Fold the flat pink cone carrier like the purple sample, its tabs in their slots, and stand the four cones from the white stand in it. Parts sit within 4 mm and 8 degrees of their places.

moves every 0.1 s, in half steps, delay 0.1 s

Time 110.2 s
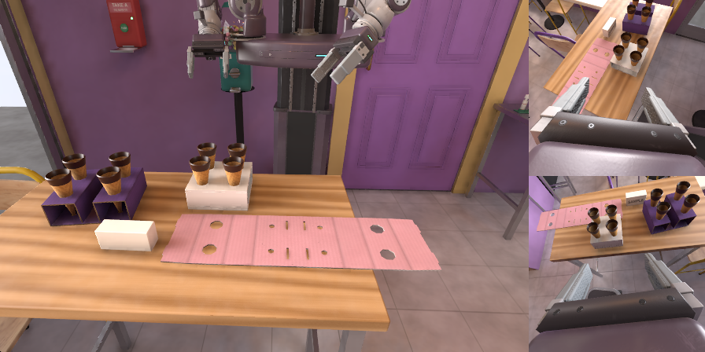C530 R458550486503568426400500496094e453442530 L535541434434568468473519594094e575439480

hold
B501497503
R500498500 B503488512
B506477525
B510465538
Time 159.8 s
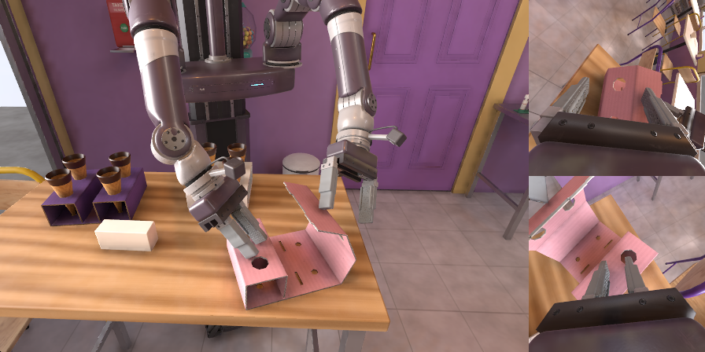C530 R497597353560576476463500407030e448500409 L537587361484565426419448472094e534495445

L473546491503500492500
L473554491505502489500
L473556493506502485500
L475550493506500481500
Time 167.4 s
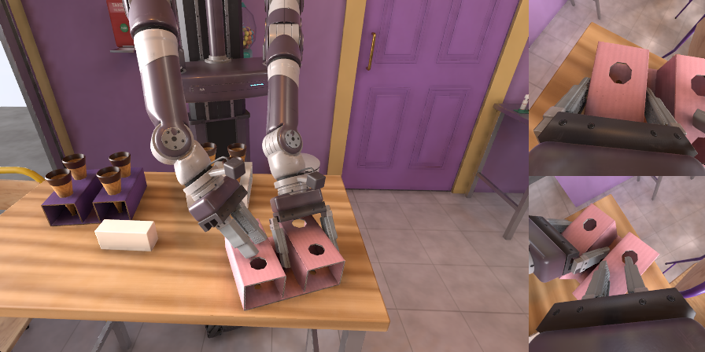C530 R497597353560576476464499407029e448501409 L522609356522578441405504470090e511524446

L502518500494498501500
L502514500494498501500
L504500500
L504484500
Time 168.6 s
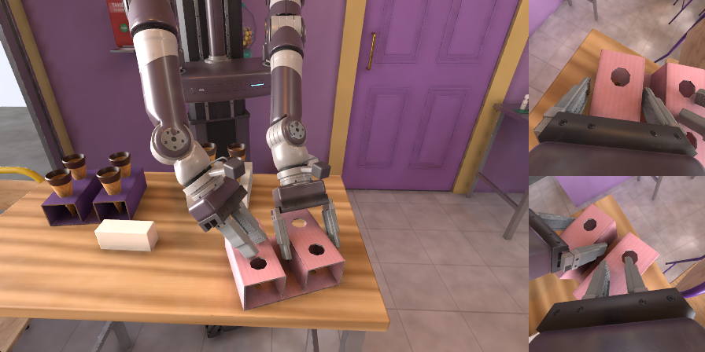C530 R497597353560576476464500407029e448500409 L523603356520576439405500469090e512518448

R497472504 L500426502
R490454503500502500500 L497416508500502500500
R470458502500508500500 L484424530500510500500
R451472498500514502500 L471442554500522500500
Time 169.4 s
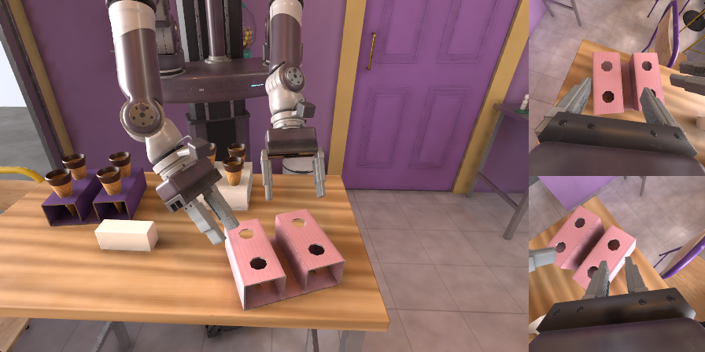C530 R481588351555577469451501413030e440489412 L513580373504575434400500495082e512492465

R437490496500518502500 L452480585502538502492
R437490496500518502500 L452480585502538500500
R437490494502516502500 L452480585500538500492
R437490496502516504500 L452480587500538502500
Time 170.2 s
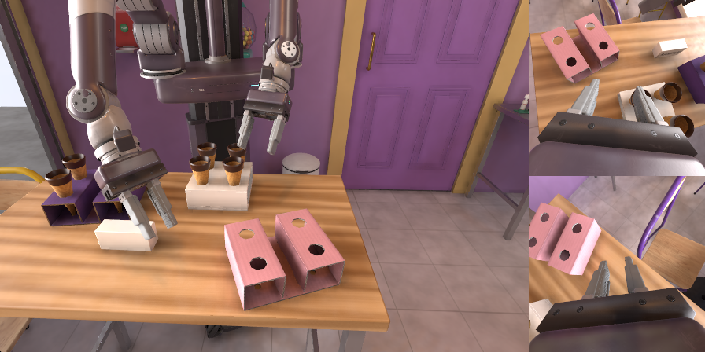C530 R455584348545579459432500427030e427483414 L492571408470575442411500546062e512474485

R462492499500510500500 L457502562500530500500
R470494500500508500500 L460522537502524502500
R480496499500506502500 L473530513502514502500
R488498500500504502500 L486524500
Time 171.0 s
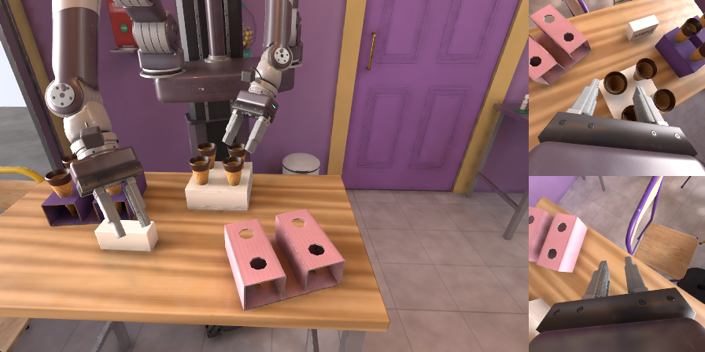C530 R447583348541580456427500432030e424482415 L484576415460576448421500561062e511475484

hold
hold
R502498502
R504498503
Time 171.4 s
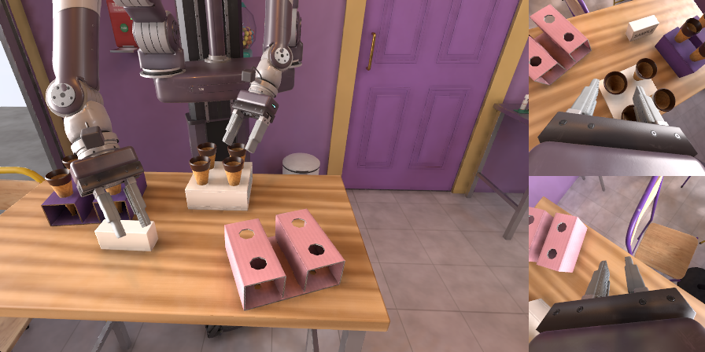C530 R447583347541580456427500432030e424482415 L484576415460576448421500561062e511475484

R504498503
hold
hold
L495514491
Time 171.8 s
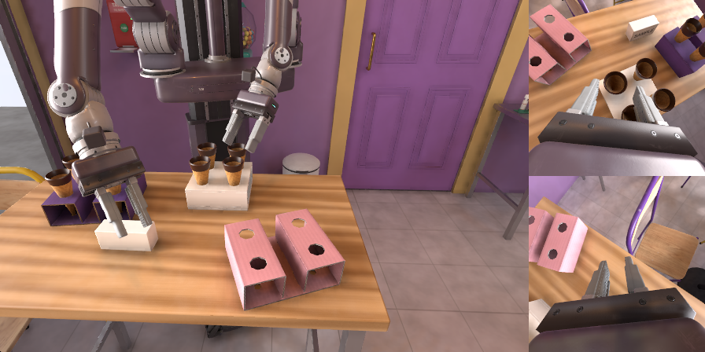C530 R448583348541580456427500432030e424482415 L484576415460576448421500561062e511475484

L489532479e492526465
L487542475e489532457
Re500502498 L485542480e489536463
L488534485e490528471
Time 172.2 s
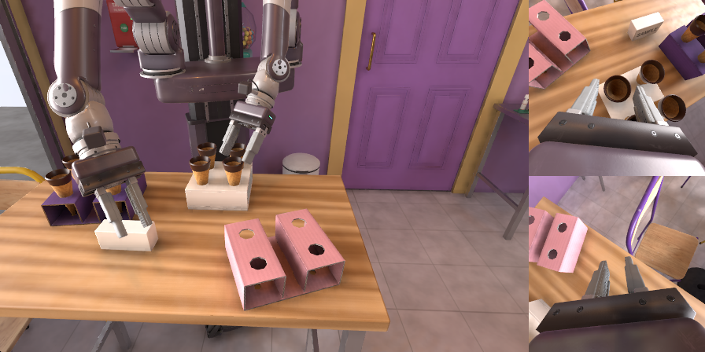C530 R448583347541580456427500432030e424482415 L481584410460576448421500561062e509482477

L491524493e493520477
L496512497e496512486
hold
hold
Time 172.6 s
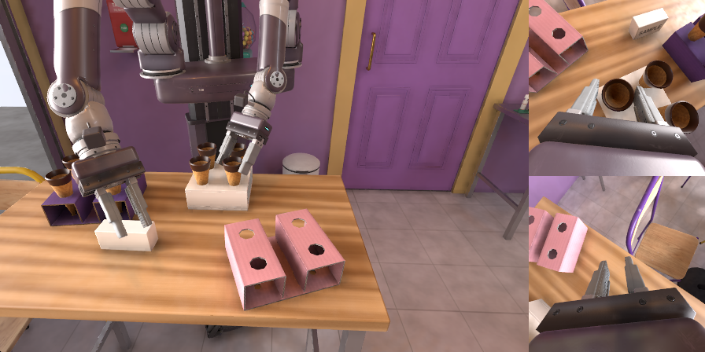C530 R448583348541580456427500432030e424482415 L480588408460576448421500561062e508484474

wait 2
L500498504500500500497
hold
L502500502500500500497
L502500502
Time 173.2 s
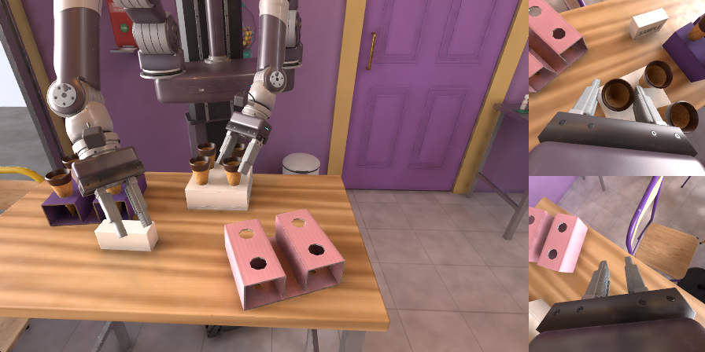C530 R448583348541580456427500432030e424482415 L480588409460576448421500561057e508484474

L500498502498500500497
hold
L500498504500500500497
hold
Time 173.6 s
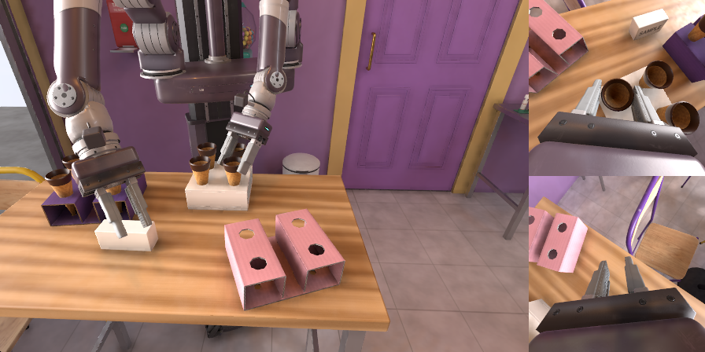C530 R448583348541580456427500432030e424482415 L480588409460575448421500561051e508484474

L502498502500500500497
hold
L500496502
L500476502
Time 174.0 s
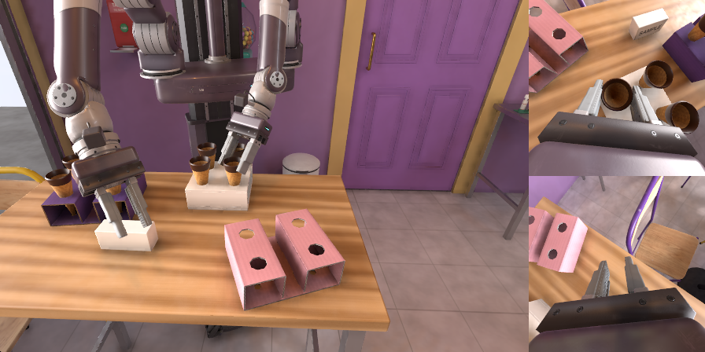C530 R448583347541580456427500432030e424482415 L480588409460576448421500561050e508484474

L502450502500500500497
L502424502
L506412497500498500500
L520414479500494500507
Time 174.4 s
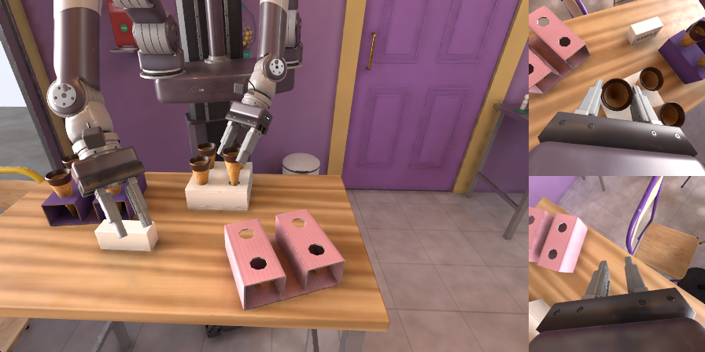C530 R448583347541580456427500432030e424482415 L480576408460575448420500560050e509473478

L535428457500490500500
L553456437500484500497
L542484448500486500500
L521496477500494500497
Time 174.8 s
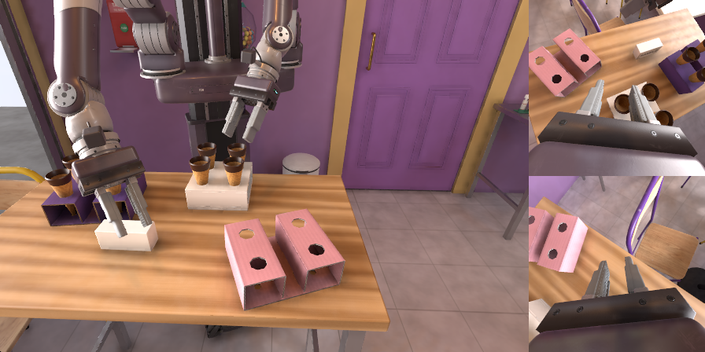C530 R448583347541580456427500432030e424482415 L488564399465575445416500554044e511467474

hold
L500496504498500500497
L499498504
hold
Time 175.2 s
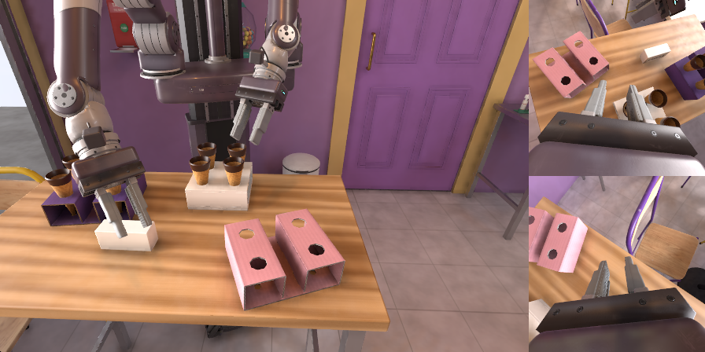C530 R448583348541580456427500432030e424482416 L489564397465575444415500552038e512467474

hold
L497504525500504500524
L494510549500506500500
L489516574500510500500
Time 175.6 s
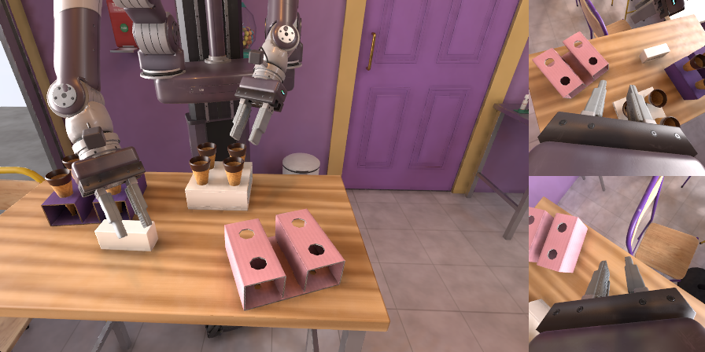C530 R448583347541580456427500432030e424482415 L489565400465575445416500554052e512467477

L486522584500512500500
L484536566502510500500e498514514
L482546534502508500500e494522485
Re500502498 L485544510e493528479
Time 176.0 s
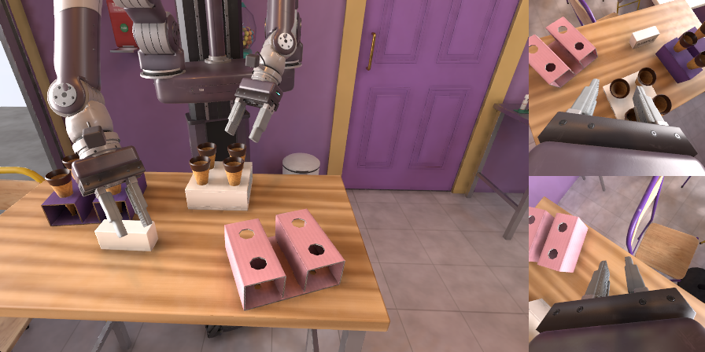C530 R448583348541580456427500432030e424482415 L485571414461576447420500560062e511470481

L492530497
L496512499
hold
hold
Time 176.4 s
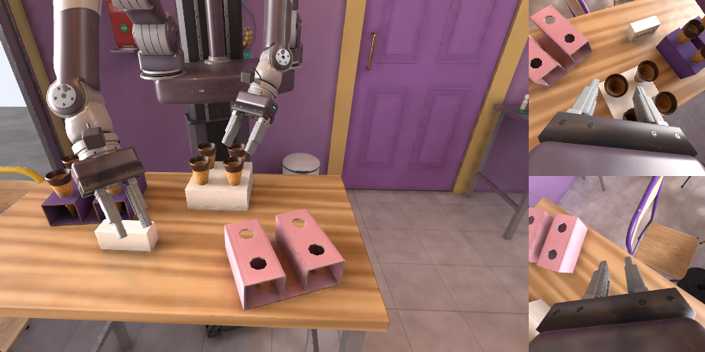C530 R448583347541580456427500432030e424482415 L483577413460576448421500561062e510473479

hold
L497516492
L490532485
L488542481
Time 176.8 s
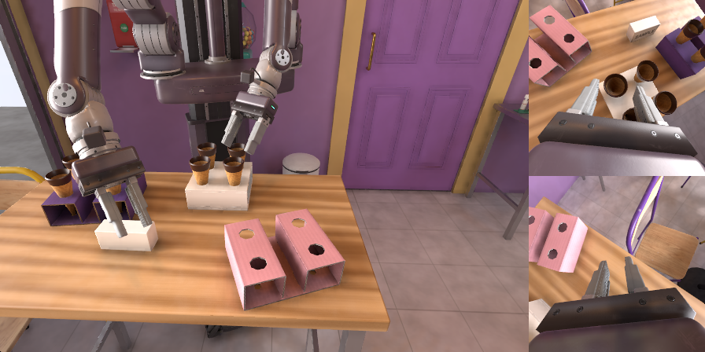C530 R448583348541580456427500432030e424482415 L483579412460576448421500561062e510476477

L486542484
L489534489
L493522493
L498510498
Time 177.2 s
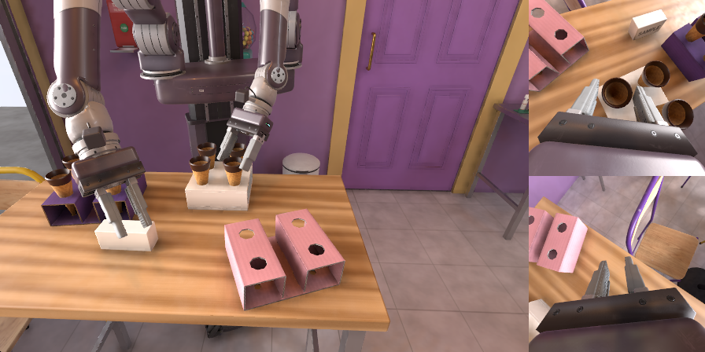C530 R448583347541580456427500432030e424482415 L480587409460576449421500561062e508483472

hold
hold
L500498502
L500498502500500500497
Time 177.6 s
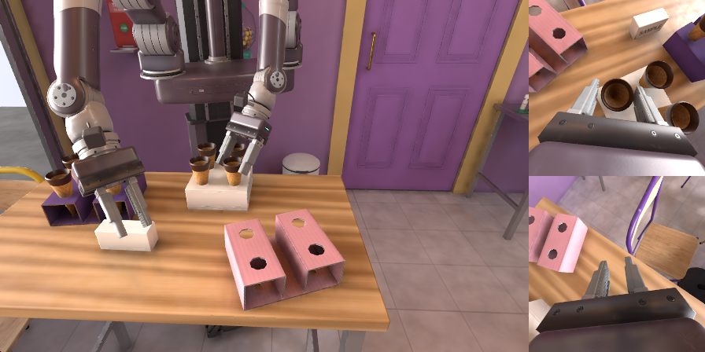C530 R448583348541580456427500432030e424482415 L480588408460576448421500561062e508483472

hold
L502498502498500500497
hold
L500498504500500500497
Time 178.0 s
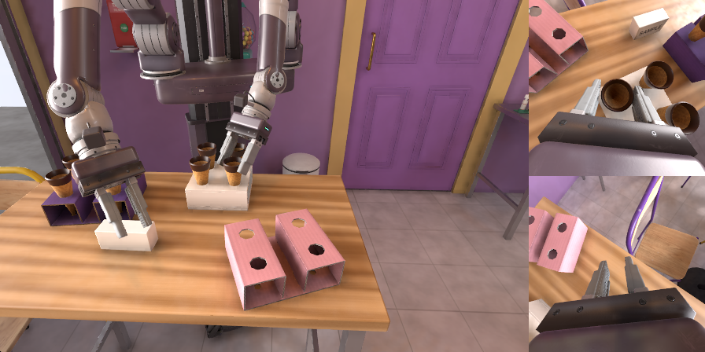C530 R448583347541580456427500432030e424482415 L480588408460576448421500561056e508484472

L500500504
L500500502500500500497
hold
L500498504500500500497
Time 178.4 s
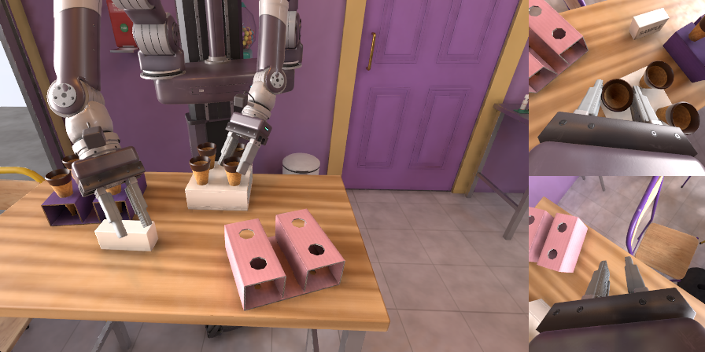C530 R448583347541580456427500432030e424482415 L480588408460576448420500561050e508484472

hold
L502498502500500500497
hold
L500494502500500500497
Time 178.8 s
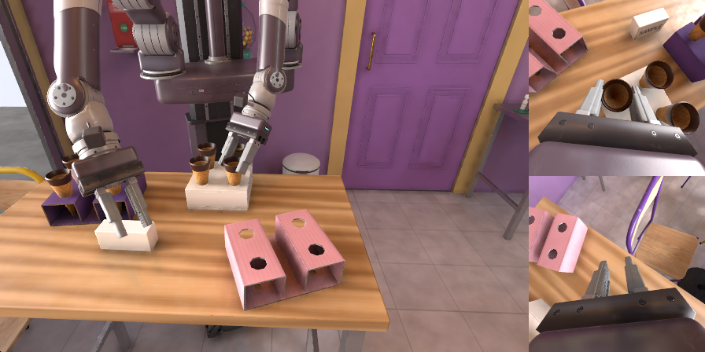C530 R448583348541580456427500432030e424482415 L480588408460576448421500561047e508484472

L500474502
L502450502498500500497
L502426502
L505412495500498500500
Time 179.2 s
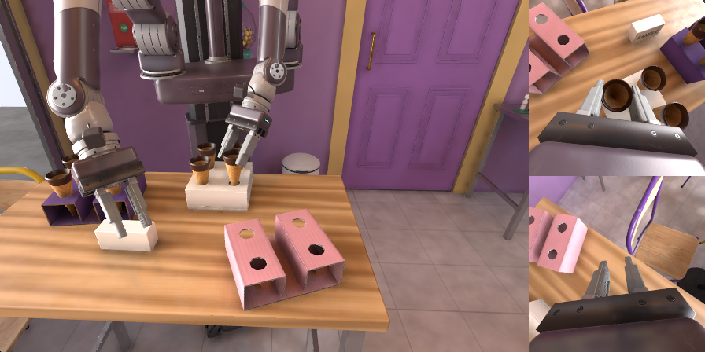C530 R448583347541580456427500432030e424482415 L480579408461575448420500561046e508476475

L519414477502494500500
L535428457500490502500
L553456437500484500500
L563482424500480500500
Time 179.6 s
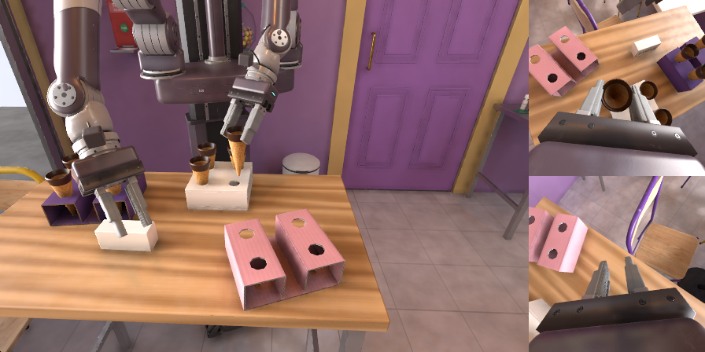C530 R448583348541580456427500432030e424482415 L487564400464576445416500555046e511466475

L568498419500478500500
L570502419498478500500
L570504419498478500500
L567504421498478500500
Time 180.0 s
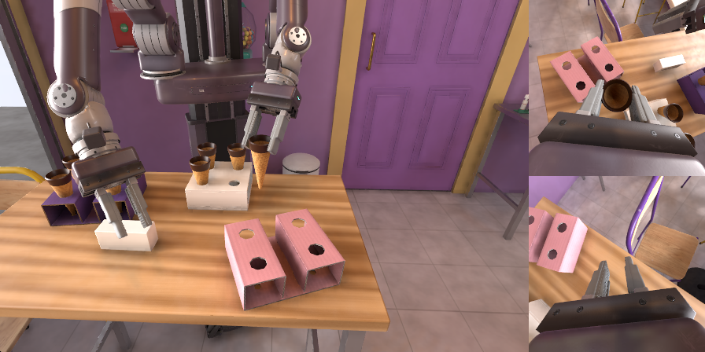C530 R448583347541580456427500432030e424482415 L501565383472576441409499542046e515470464

L562504430498478498500
L551504441498482498500
L537500457498488500500
L525498473500492500500
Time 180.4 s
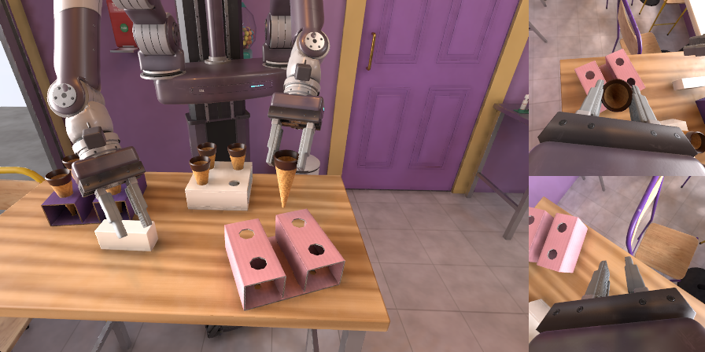C530 R448583347541580456427500432030e424481416 L511566370480576438405499530046e519474456

L513498488
hold
hold
hold
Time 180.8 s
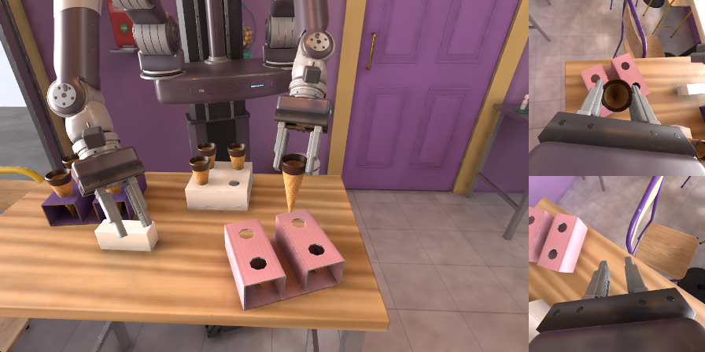C530 R448583348541580456427500432030e424481416 L513566368481576438404500528046e519474454

hold
hold
hold
L501498506
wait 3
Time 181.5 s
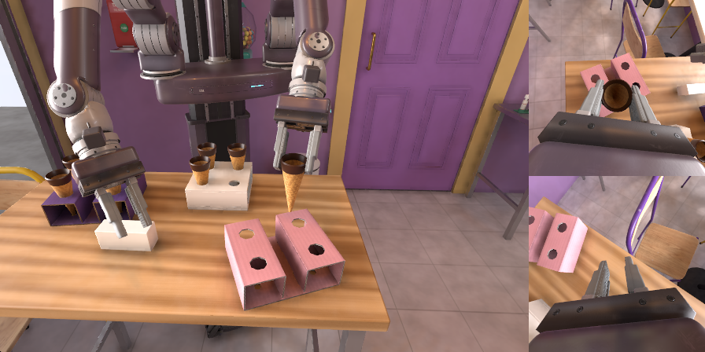C530 R448583347541580456427500432030e424481415 L513566368481576437404500529046e519474455

L512500482
L523502461
L537504441498500502500
L542508430
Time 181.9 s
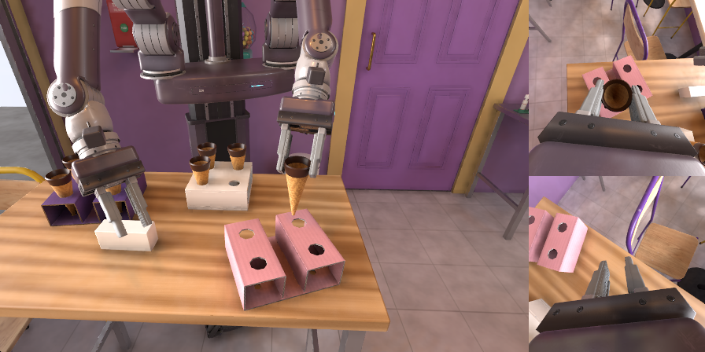C530 R448583348541580456427500432030e424481415 L516567363481576438404499529046e522478449

L540522434
L532540450498498500500
L521556471
L507564491
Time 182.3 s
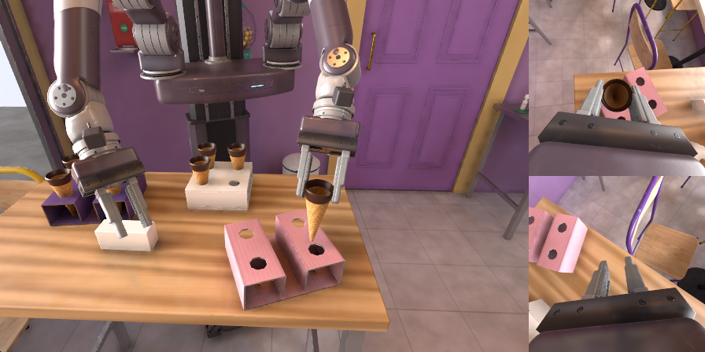C530 R448583347541580456427500432030e424481416 L523573350480575437404499528046e526491442

L500562500
L500554502498500500500
L500538502
L500524504498500500516
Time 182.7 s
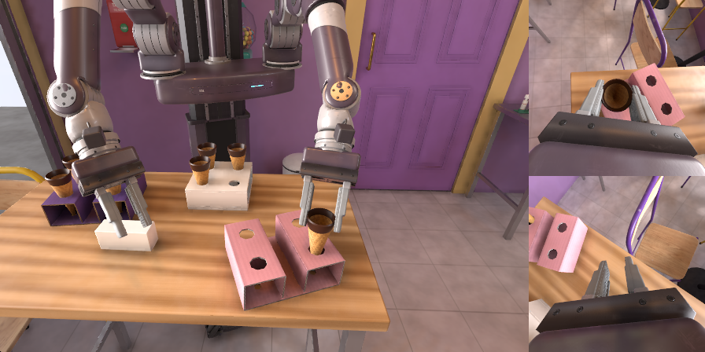C530 R448583347541580456427500432030e424481416 L524586349480575437404499528046e526500439

L500512504
hold
hold
hold
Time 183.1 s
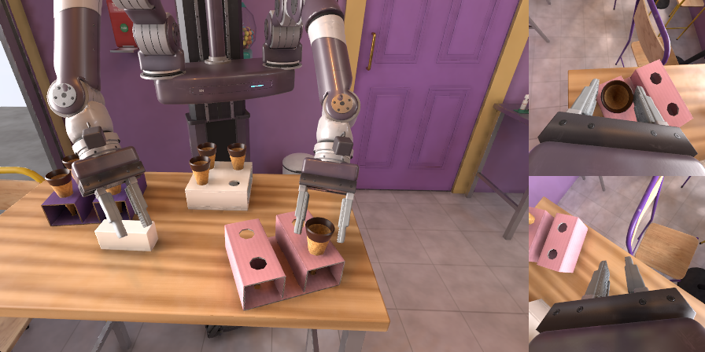C530 R448583347541580456427500432030e424481416 L524589349480575437404499528062e526501439

hold
L504472516
L505446528
L503426542500502500500
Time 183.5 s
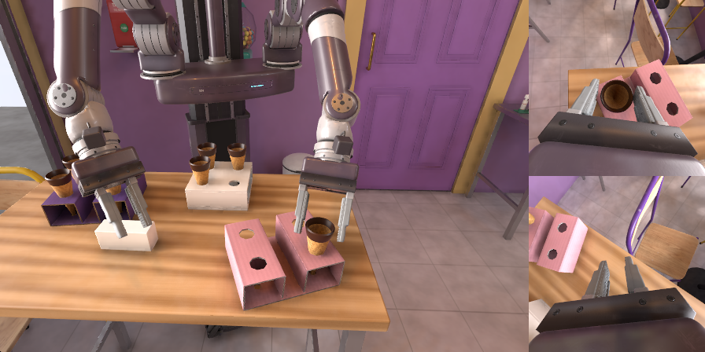C530 R448583347541580456427500432030e424481416 L524585350481575436404499528062e526495441

L495426555500506500500
L467446571500512500500
L436472585500518500500
L419488591500522500500
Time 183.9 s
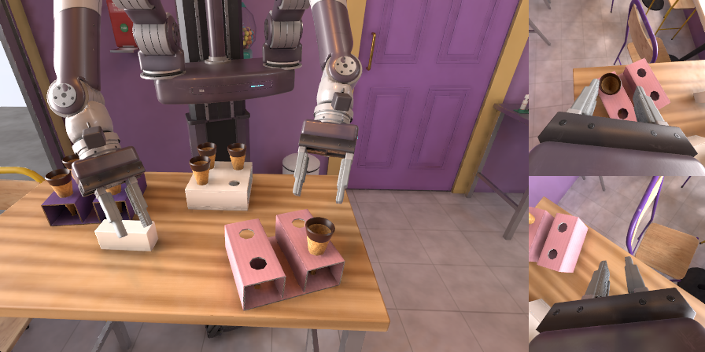C530 R448583348541580456427500432030e424481415 L520573362477574437406499533062e524481450

L414494589500522500500
L415496591500522500500
L415496591502524500500
L417494591502524500500
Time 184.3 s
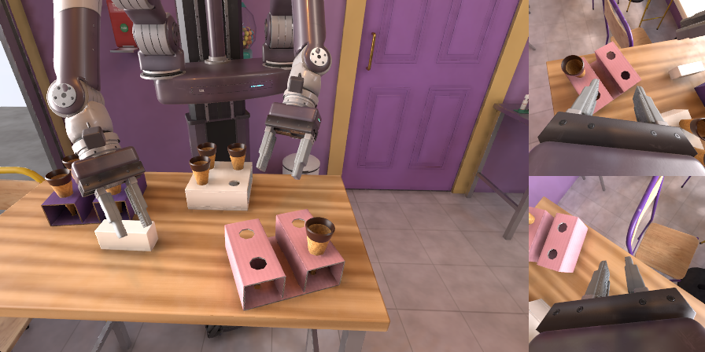C530 R448583347541580456427500432030e424481415 L502572380469574441412500547062e517474460

L415494591500524502500
L417496591500524502500e468478536
L417496591500524500500
L417496591500524500500
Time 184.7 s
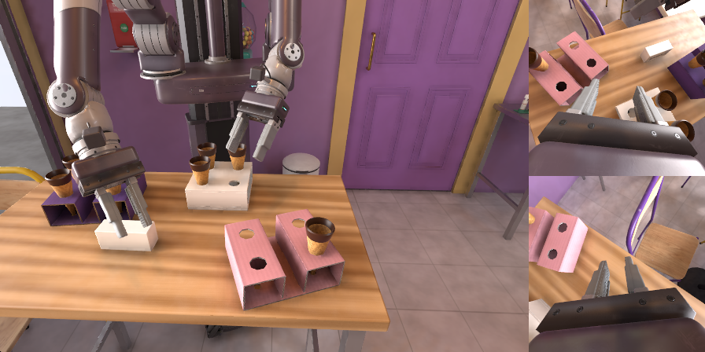C530 R448583348541580456427500432030e424481415 L485570398459574447421500561062e510470469

L418498587500522500500
L424512570500520502500
L435526546500516502500
L456532520
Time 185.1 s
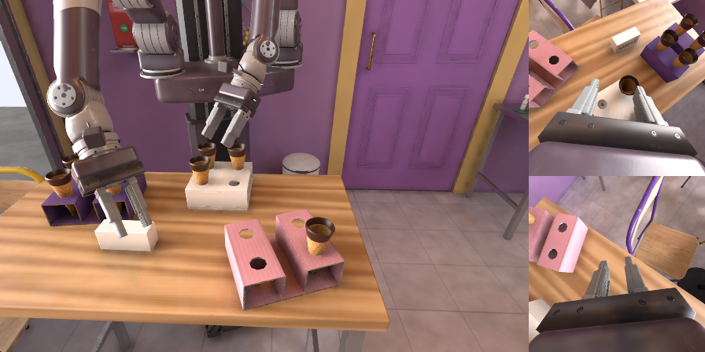C530 R448583348541580456427500432030e424481415 L468572413452574453430501572062e504470475

L476530503
L492518499
hold
hold
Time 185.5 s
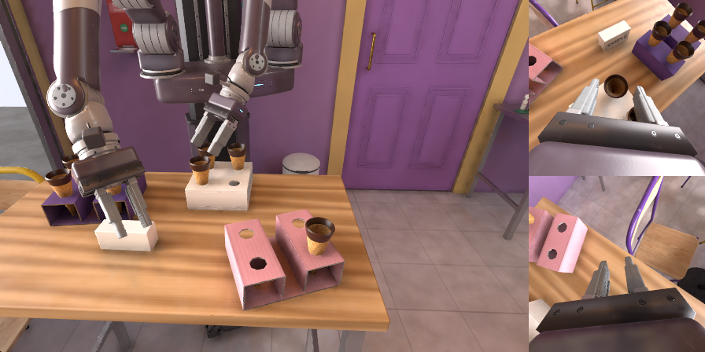C530 R448583347541580456427500432030e424481415 L463577414451574454432500573062e502474473

hold
L494514497
L489532489
L484542486
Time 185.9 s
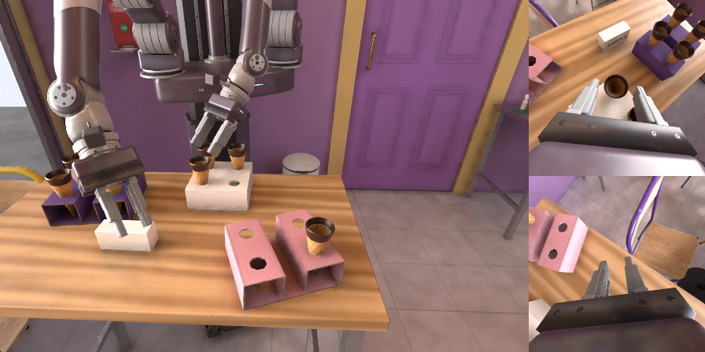C530 R448583348541580456427500432030e424481415 L462579413451574454432500573062e500477471

L484540486
L487530490500500500500
L493520495
L498510498
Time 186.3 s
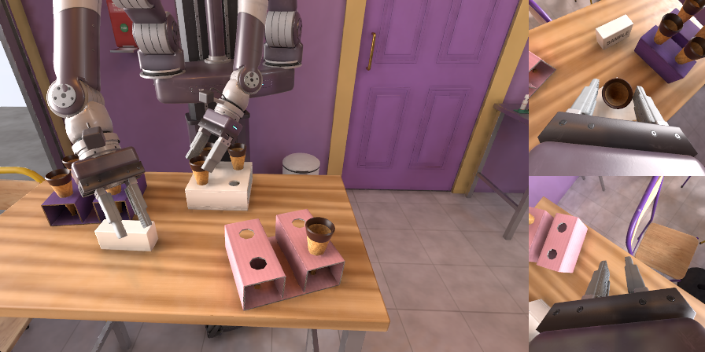C530 R448583347541580456427500432030e424481415 L459587410451574454432500573062e498483467

hold
L500498502
hold
L500498502500500500497
hold
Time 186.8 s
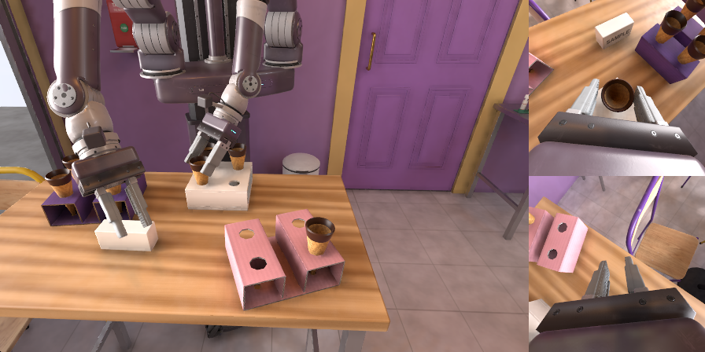C530 R448583347541580456427500432030e424481415 L459588410451574454432500573062e498484467

L502498504500500500497
hold
L500498502500500500497
L500498502
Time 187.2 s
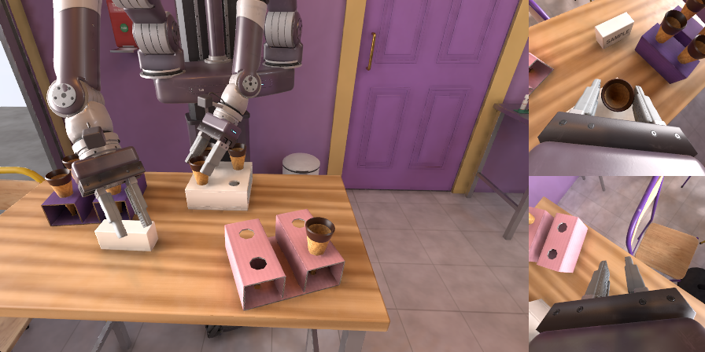C530 R448583347541580456427500432030e424481415 L459588410451574454432500573054e498484467

L500498502498500500497
hold
L500498504500500500497
hold
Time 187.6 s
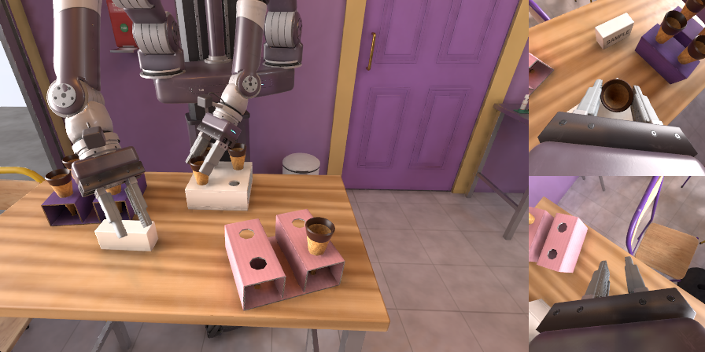C530 R448583347541580456427500432030e424481415 L459588410451574454432500573051e498484467

L502494502500500500497
L502472502
L502446502500500500497
L502422500
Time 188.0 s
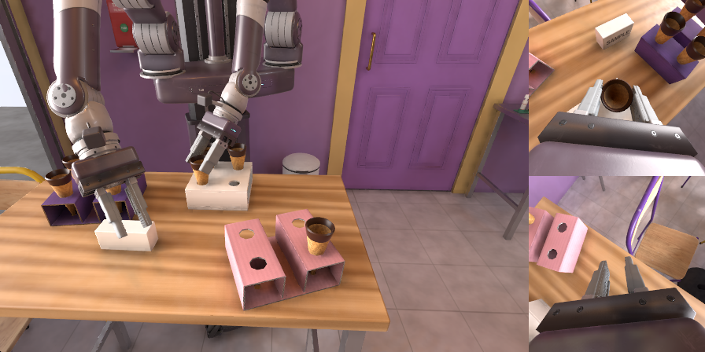C530 R448583347541580456427500432030e424481415 L459584410451574454432500573050e498479469

L505408491500498500500
L518414467500492500500
L531432444500488500500
L542460420500484500497
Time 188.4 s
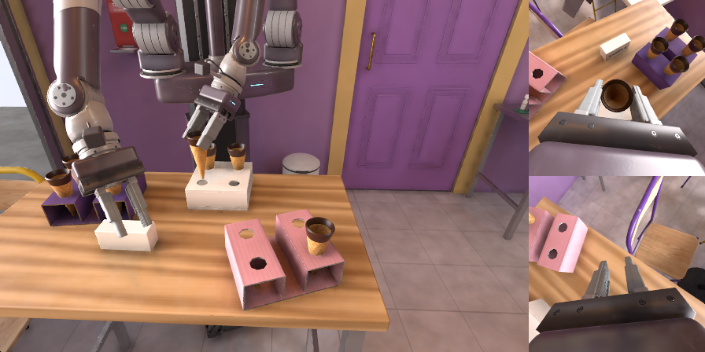C530 R448583348541580456427500432030e424481415 L462567405453574452429500571050e501468471

L551486407500480500500
L554500402500478500500
L556504402500478500500
L556504402498478500500
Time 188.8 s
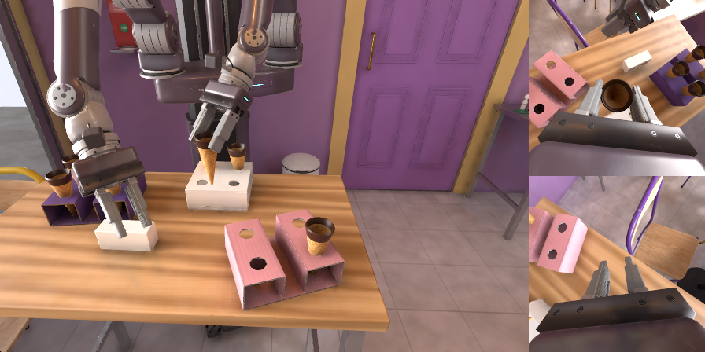C530 R448583347541580456427500432030e424481415 L472565385460575447420500560050e504470460

L555504404498478500500
L550502413498478498500
L541502426498482498500
L531500446498486500500
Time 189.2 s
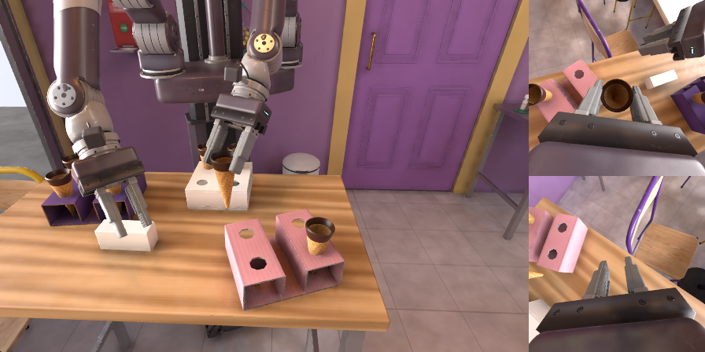C530 R448583347541580456427500432030e424481415 L483566366468575442412500548050e507476450

L520500465500490500500
L510496485
hold
L502498502498500500500
